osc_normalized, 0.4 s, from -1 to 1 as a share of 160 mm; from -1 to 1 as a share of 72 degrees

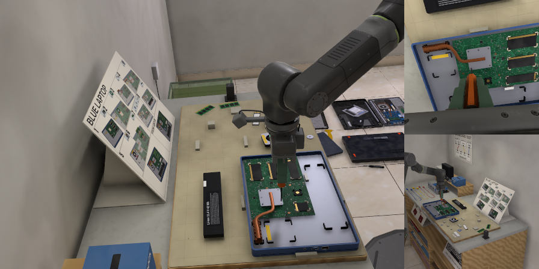R 435 448 130, 0 -1 -100, 38 -92 0, 17. Base. Camera 226 1138 724, 42 -72 -55, -89 -44 -10

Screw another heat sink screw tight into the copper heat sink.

[0.001, 0.000, -0.036, 0.002, -0.001, -0.295, 1.00, 0.000, 0.000, 0.000]
